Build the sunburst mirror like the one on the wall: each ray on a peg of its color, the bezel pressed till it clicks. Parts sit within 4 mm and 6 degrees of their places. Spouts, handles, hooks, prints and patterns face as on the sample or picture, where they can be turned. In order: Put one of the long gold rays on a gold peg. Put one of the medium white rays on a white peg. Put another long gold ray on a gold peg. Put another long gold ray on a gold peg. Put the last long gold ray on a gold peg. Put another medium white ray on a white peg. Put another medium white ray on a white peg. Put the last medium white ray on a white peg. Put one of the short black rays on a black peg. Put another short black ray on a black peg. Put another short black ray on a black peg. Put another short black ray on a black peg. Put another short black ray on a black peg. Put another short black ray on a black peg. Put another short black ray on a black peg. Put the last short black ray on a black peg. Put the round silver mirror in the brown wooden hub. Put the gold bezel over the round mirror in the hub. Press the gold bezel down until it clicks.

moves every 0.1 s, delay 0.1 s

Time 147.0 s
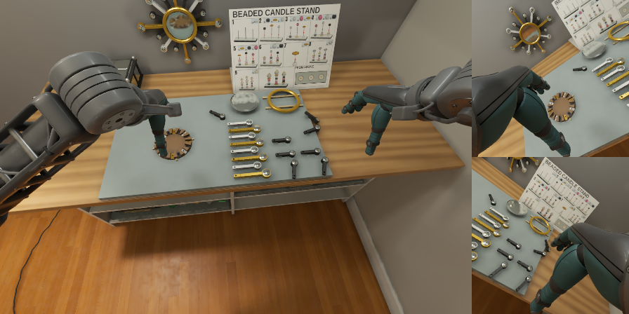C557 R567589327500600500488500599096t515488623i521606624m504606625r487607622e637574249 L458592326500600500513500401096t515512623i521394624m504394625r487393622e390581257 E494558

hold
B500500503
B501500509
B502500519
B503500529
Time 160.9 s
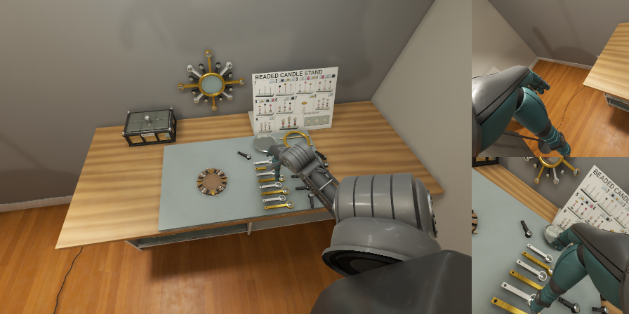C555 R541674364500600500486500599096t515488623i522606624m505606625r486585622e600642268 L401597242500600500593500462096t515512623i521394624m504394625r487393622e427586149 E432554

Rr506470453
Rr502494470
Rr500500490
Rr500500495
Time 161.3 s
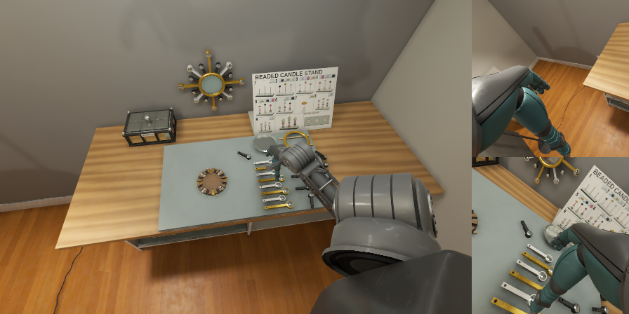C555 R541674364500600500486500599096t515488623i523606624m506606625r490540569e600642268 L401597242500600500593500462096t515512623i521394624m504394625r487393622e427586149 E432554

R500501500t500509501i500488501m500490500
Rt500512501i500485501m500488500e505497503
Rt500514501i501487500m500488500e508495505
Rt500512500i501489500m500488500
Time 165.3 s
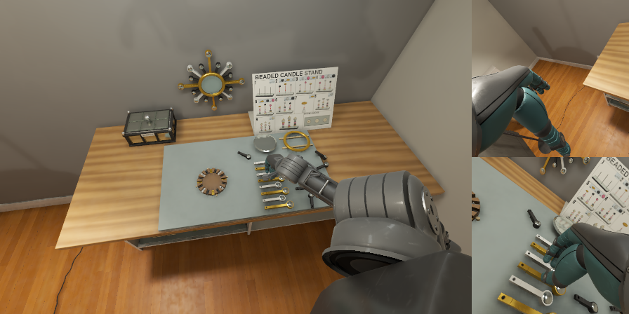C555 R540688364500600500486500599016t515531625i524562625m506562625r490540566e611633277 L401597242500600500593500462096t515512623i521394624m504394625r487393622e427586149 E432554

R500508500e498502499
R500507500e498501499
R499506500e498501499
R500505500e498501500
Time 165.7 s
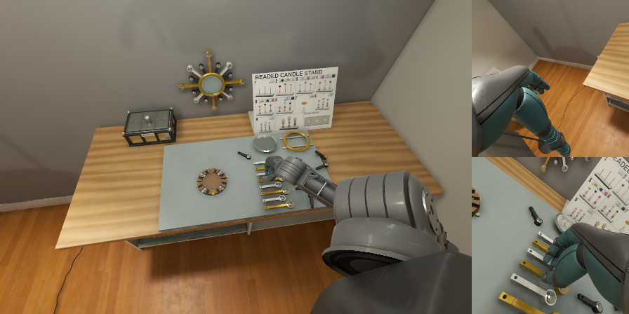C555 R540691364500600500486500599016t515531625i524562625m506562625r490540566e611634277 L401597242500600500593500462096t515512623i521394624m504394625r487393622e427586149 E432554

R500504500e499501500
Re499501500
hold
hold
R501506501500501500500
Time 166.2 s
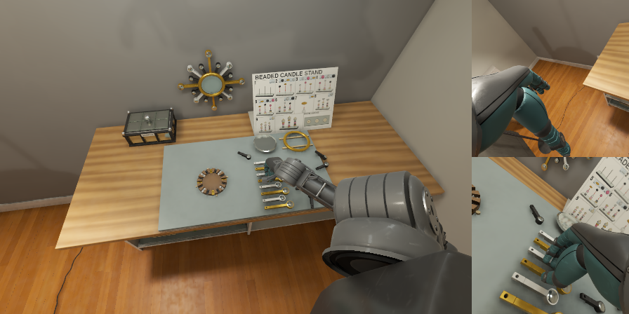C555 R540693364500600500486500599016t515531625i524562625m506562625r490540566e610634277 L401597242500600500593500462096t515512623i521394624m504394625r487393622e427586149 E432554

R501513503
R500515502e499501504
R500513501e503498507
R501509500e503497505
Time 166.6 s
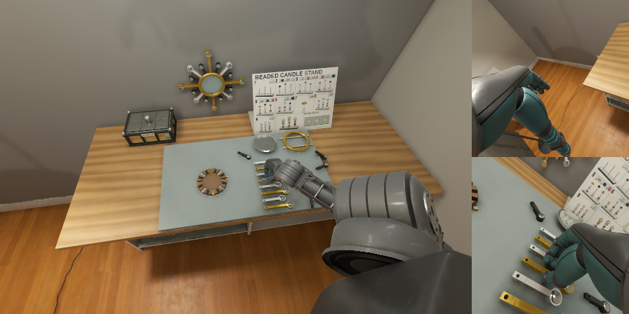C555 R540697365500600500487500599016t515531625i524562625m506562625r490540566e609635277 L401597242500600500593500462096t515512623i521394624m504394625r487393622e427586149 E432554

R501506500t500507500i500495500m500495500
R500504499
Rt500507500i500494500m500496501
Rt500501499i500494499m500501500
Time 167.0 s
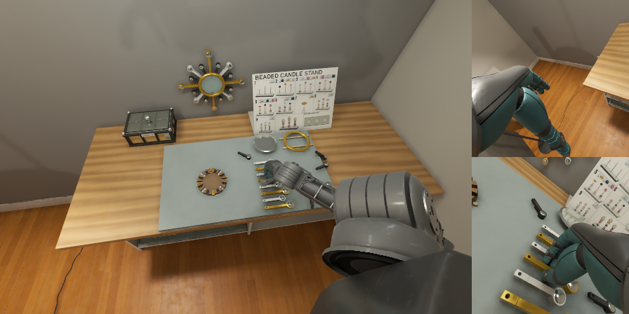C554 R537695363500600500486500599008t515535625i524559626m506558625r490540566e606631277 L398594240500600500593500463096t515512623i521394624m504394625r487393622e424583147 E432554

Rt501506498i500498499m500499499r500500499
Rt501511496i499497498m500497498r500500497
R501501499t501513497
R500497499t501511497i499496499r500500497
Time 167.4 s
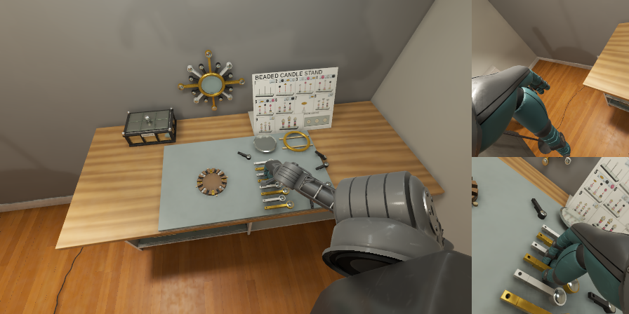C554 R537695363500600500486500599006t515536625i524557625m506557625r490540565e606631277 L398594240500600500593500463096t515512623i521394624m504394625r487393622e424583147 E432554

R500491499r500500497
R500484500t501509497m500495498r500500497
R499480501
R493481501501500499500i499495498r500500497
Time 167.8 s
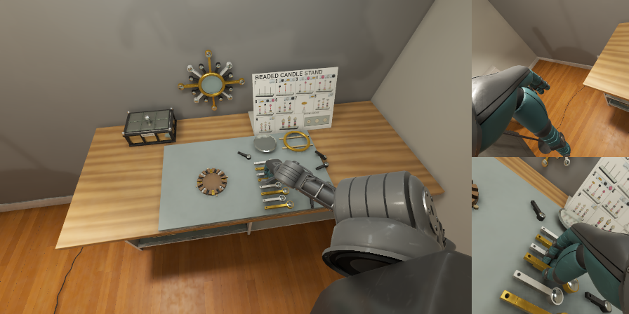C554 R537692363500600500486500599006t515537625i524558626m506558625r490540561e607630277 L398594240500600500593500463096t515512623i521394624m504394625r487393622e424583147 E432554

R484484501502500499500
R468487501504500499500e484514512
R455491501505500498500t501510497r500501498e473521517
R443495502506500498500e462527521
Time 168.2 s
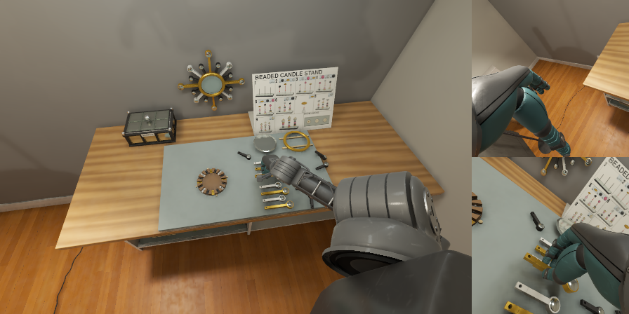C554 R531686363501600503486497599006t515537625i524557625m507558625r490540558e604632280 L398594240500600500593500463096t515512623i521394624m504394625r487393622e424583147 E432554

R439499502506500498500e455528520
R443504502506500498500r499501499e456524517
R451507501505499498500e461518513
R465512500504499499500e472512508
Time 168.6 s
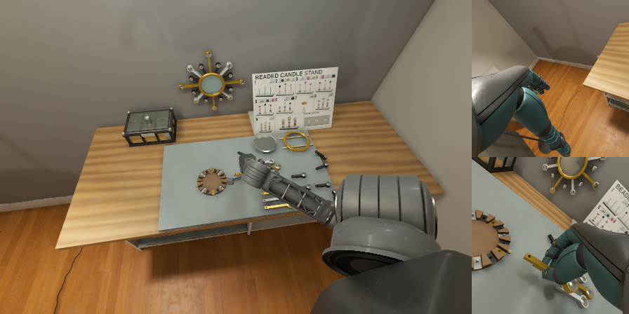C555 R512689366504599511487489599006t515537625i524558625m507558625r490542557e592646289 L401597242500600500593500462096t515512623i521394624m504394625r487393622e427586149 E432554

R478513500
R491509500501500500500
R497503500
hold
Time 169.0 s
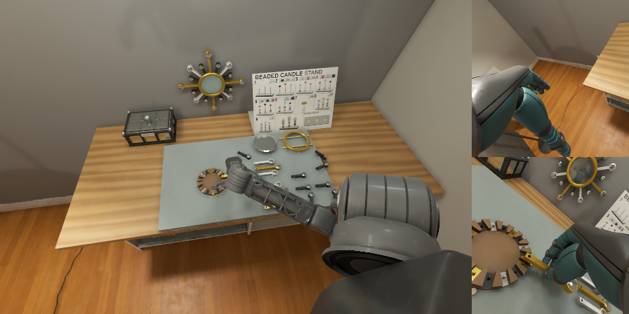C555 R501693367505599515486486598006t515537625i524558625m507558625r489542556e583650291 L401597242500600500593500462096t515512623i521394624m504394625r487393622e427586149 E432554

hold
hold
R501505500501500499500
R501509500502500498500
R500510500502500498500
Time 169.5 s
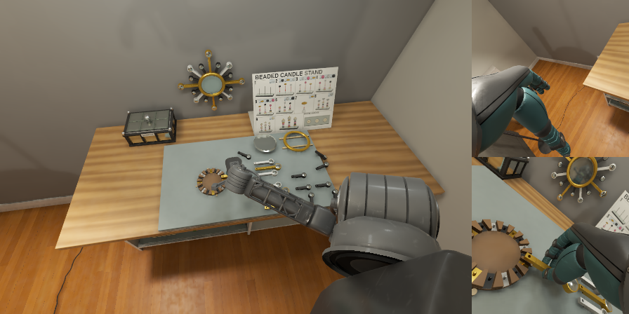C555 R502694367506599515486485598006t515537625i524558625m507558625r489542556e583650291 L401597242500600501593500462096t515512623i521394624m504394625r487393622e427586149 E432554

R500507500
R501504499
R501502497
R500502499496501500500
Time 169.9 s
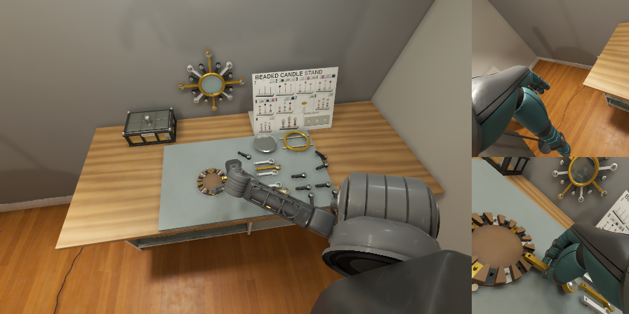C555 R502697367507598517486484598006t515537625i524557625m507558625r489542556e582650290 L401597242500600500593500462096t515512623i521394624m504394625r487393622e427586149 E432554

R500504502492501501500
R500505504490501503500
R501506503490500505500t501507498i499497499m499496499r500501500
R501505502t500502500i500499500m500499500r500501500
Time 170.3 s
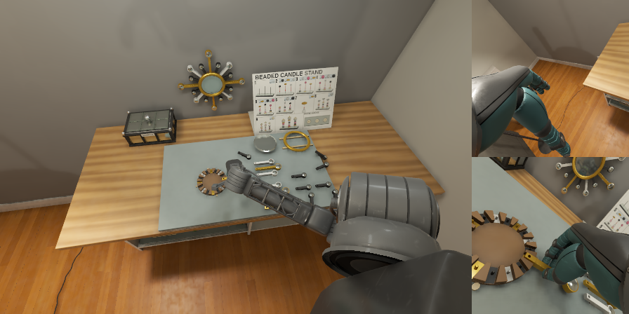C555 R502698367506599509487492599006t515537625i524558625m507558625r489542556e581650291 L401597242500600501593500462096t515512623i521394624m504394625r487393622e428586149 E432554

R501502501497500501500t500499500i500501500m500501500r500499500
Rt500497500i500503500m500503500r500499500
R500500500500500500500t500496500i500505500m500505500
hold
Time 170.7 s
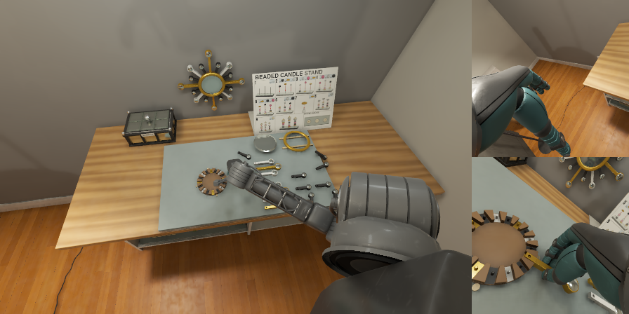C555 R502699367503600502487498599009t515535625i524559625m507559625r489542556e581650292 L401597242500600500593500462096t515512623i521394624m504394625r487393622e427586149 E432554

Rt500497500i500502500m500501500r500499504
Rt500499499r500499505
Rr501498506
Rr501499506
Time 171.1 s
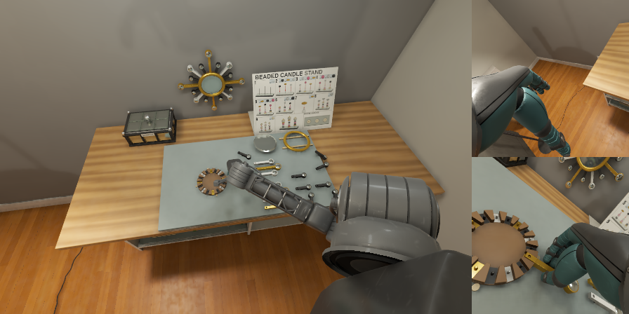C555 R502699367503600503487498599016t515531625i524563625m507562625r489541559e581650292 L401597242500600500593500462096t515512623i521394624m504394625r487393622e427586149 E432554

hold
Rm500501500
Rr500500501
hold
hold
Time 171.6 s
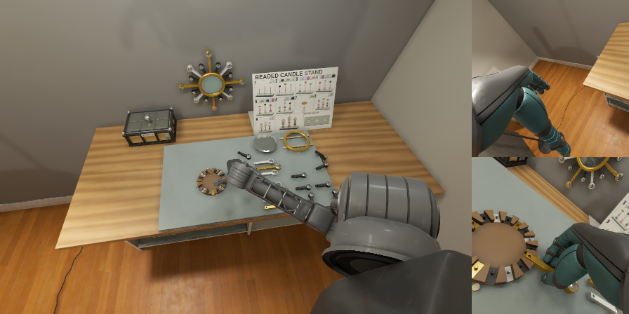C555 R502699367503600503487498599016t515531624i524563625m507563625r490540566e581650292 L401597242500600500593500462096t515512623i521394624m504394625r487393622e427586149 E432554

R500495500
R500489500
R500482501
R502480500e504497505
R508483498
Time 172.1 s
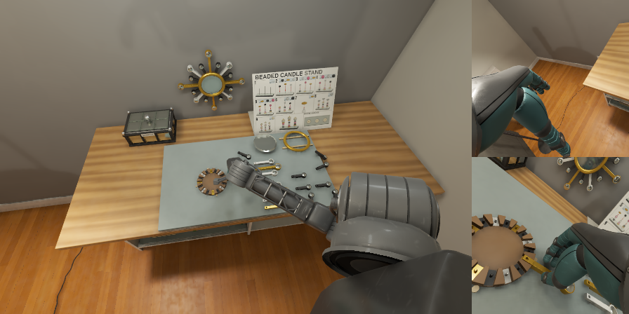C555 R502696367502600503487498599016t515531624i524563625m507563625r490540566e582650292 L401597242500600500593500462096t515512623i521394624m504394625r487393622e427586149 E432554

R517489496
R532495492499500500500
R545498489499500501500
R557501487499500501500
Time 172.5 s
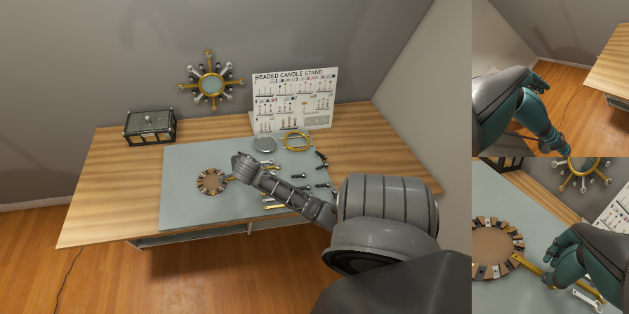C555 R508690365502600503487498599016t515531624i524563625m507563625r490540566e588648291 L401597242500600501593500462096t515512623i521394624m504394625r487393622e428586149 E432554

R561502486499500501500e549471469
R557505486499500501500e545468473
R548507489e542464486
R534509492499500500500e530471494
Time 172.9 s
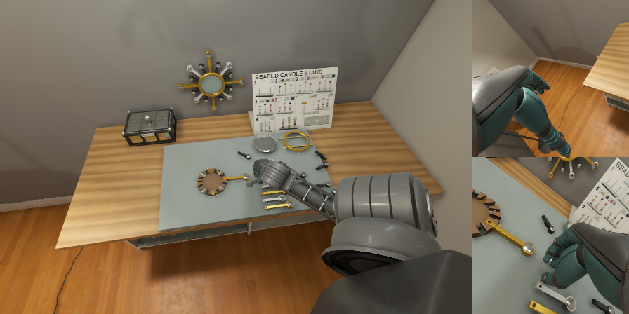C555 R531691359501600501487499599016t515531624i524563625m507563625r490540566e607637279 L401597242500600501593500462096t515512623i521394624m504394625r487393622e427586149 E432554

R521508495
R509506497
hold
hold
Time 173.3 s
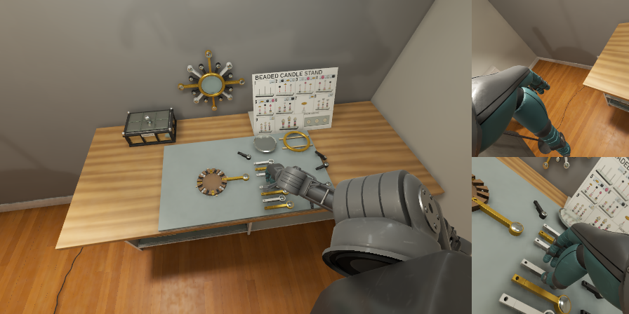C554 R537691355501600500486500599016t515531624i524563625m507563625r490540566e611625275 L398594240500600500593500463096t515512623i521394624m504394625r487393622e424583147 E432554

hold
R500500500
R500503501
R500507502500499501500
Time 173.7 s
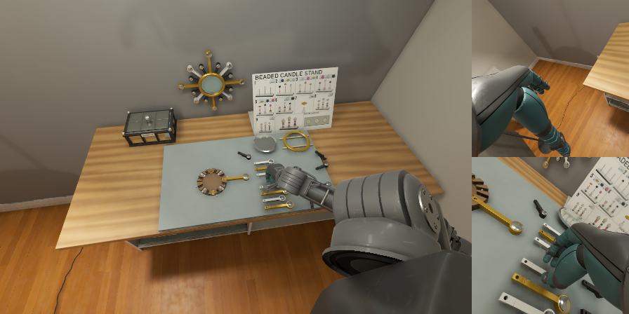C554 R537691355501600500486500599016t515531624i524563625m507563625r490540566e611625275 L398594240500600500593500463096t515512623i521394624m504394625r487393622e424583147 E432554

R499510501
R499510500
R499510500
R500508500
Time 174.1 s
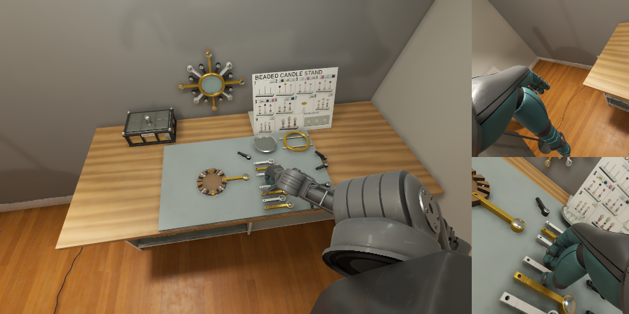C554 R537694356500600500485500599016t515531624i524563625m507563625r490540566e611626275 L398594240500600500593500463096t515512623i521394624m504394625r487393622e424583147 E432554

Rt500505500i500495500m500495500
hold
Ri500494500m500495500
Rt500504500i500494500m500495500
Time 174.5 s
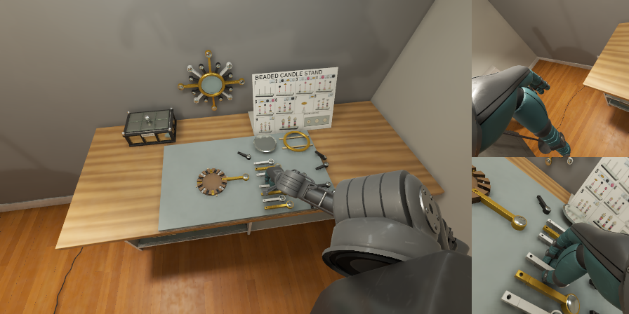C554 R537696356500600500485500599009t515535624i524559626m507559625r490540566e610627274 L398594240500600500593500463096t515512623i521394624m504394625r487393622e424583147 E432554

R500501500t501500500i500499500m500495500
Rt501504499i499498499m500499499
Rt501509497i499496498m499498498r500501498
Rt501510497m499497498r500500497
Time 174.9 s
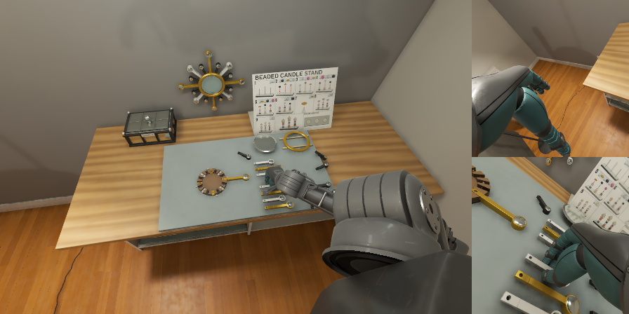C554 R537696356500600500485500599007t515535625i524557626m507557626r490540566e610627274 L398594240500600501593500463096t515512623i521394624m504394625r487393622e424583147 E432554

R500497500t501510497i499495498m499496498r500500497
R500493500r500500497
R501487501r500500497
R501481501r500500497
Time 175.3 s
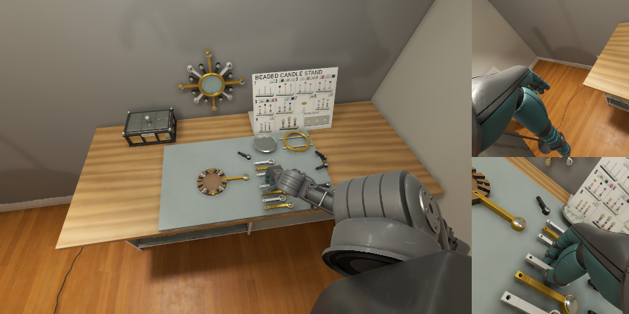C554 R537694356500600500485500599006t515536624i524556625m506557625r490540561e610627274 L398594240500600500593500463096t515512623i521394624m504394625r487393622e424583147 E432554

R496480499500503499500
R487482498499507499500r500501497e491510505
R471487496497514499500e473527509
R456490494496521498500e454540519
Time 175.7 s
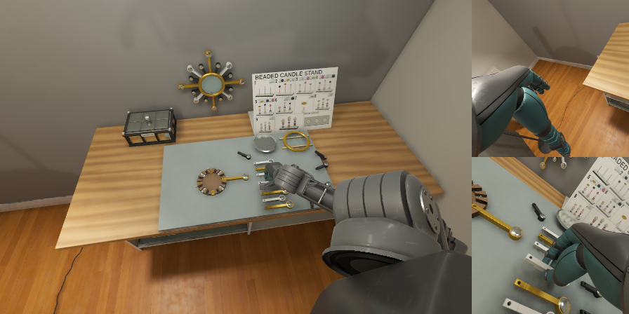C554 R534687355501600500492501600006t515536624i524556625m506557625r490541558e610627275 L398594240500600500593500463096t515512623i521394624m504394625r487393622e424583147 E432554

R440494490494529497500m500496498r499501499e437545534
R431497488493534497500e427538552
R433500490494535498500e422529548
R441504492494531498500r500501499e422523527
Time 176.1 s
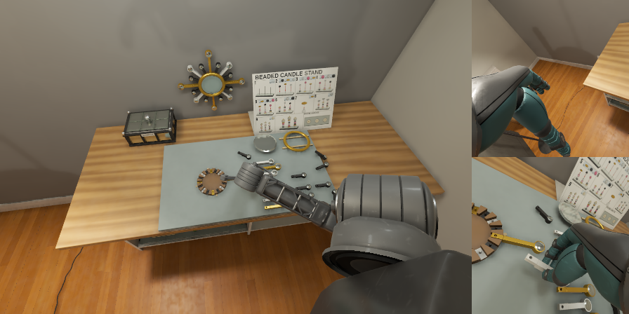C554 R511685351501600491533508594006t515536624i524556625m506557625r489542557e587643288 L398594240500600500593500463096t515512623i521394624m504394625r487393622e424583147 E432554

R454509492495524499500e434516508
R468512494496516499500
R483511497498509500500
R494506499
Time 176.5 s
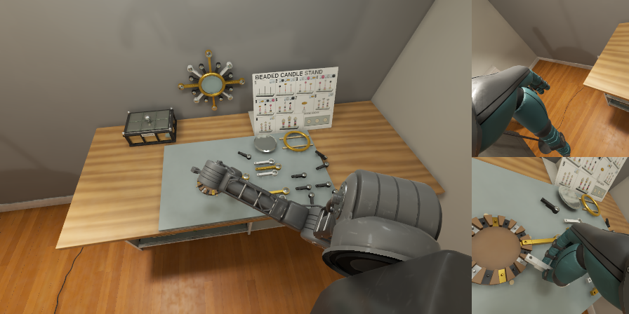C555 R498692350499599485560512579006t515536624i524556625m506557625r490543556e565653296 L401597242500600500593500462096t515512623i521394624m504394625r487393622e428586149 E432554

R499502499
R501500500500500500500
R500500500
R500501500
R501506501498501502500
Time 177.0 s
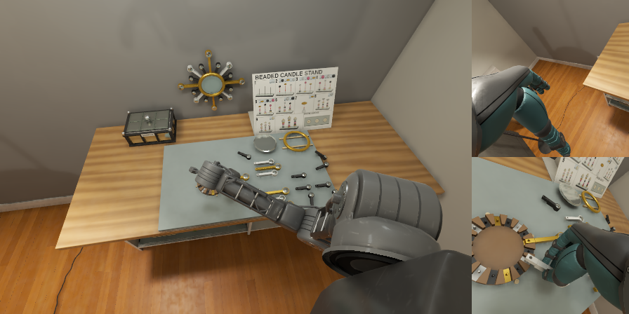C555 R497693350499599485562513578006t515536624i524556625m506557625r490543556e562654295 L401597242500600500593500462096t515512623i521394624m504394625r487393622e427586149 E432554

R501511501497501503500
R501511501
R500508501499500501500
R501504502
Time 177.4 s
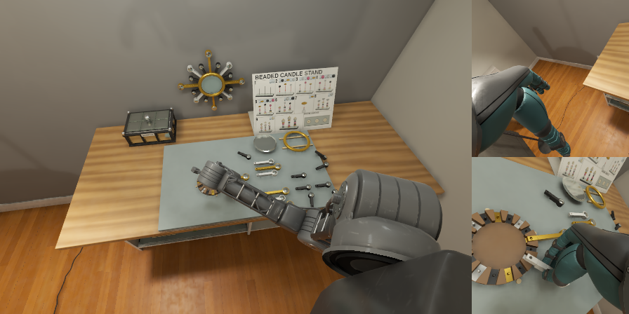C555 R497697350496598483562516577006t515536624i524556625m506557625r490543556e562654294 L401597242500600500593500462096t515512623i521394624m504394625r487393622e427586149 E432554

R502502503501500500500t500509498
R501502501504500498500
R499504498507500497500
R499506496510500498500
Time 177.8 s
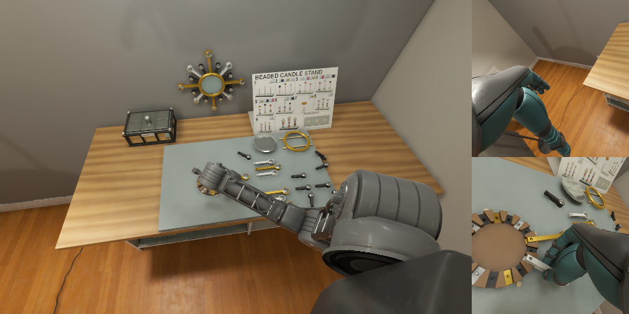C555 R497698351497599486562513577006t514536625i524556625m506557625r490543556e563654294 L401597242500600500593500462096t515512623i521394624m504394625r487393622e427586149 E432554

R500507496511499499500t501507498i499497500m500497499
R500505497508499500500t500502500i500499500m500499500
Rt500499500i500501500m500501500
Rt500497500i500503499m500503500
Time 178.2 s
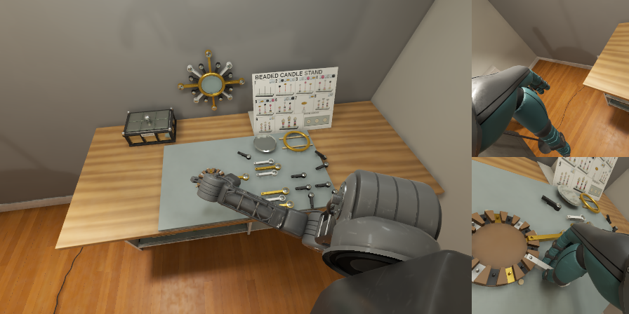C555 R497700350498600498562503579007t514535625i524557626m506557626r490543556e565654292 L401597242500600500593500462096t515512623i521394624m504394625r487393622e427586149 E432554

Rt500495500i500504500m500505500
R500500500i500504500
Rm500502500
hold
